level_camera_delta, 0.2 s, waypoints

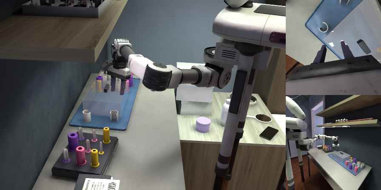R -105 641 1268, -8 99 -10, -81 0 59, 48. Base. Camera 1555, 1 46 89, 100 -3 0

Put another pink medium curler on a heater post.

R510500570502502499500 B500500500
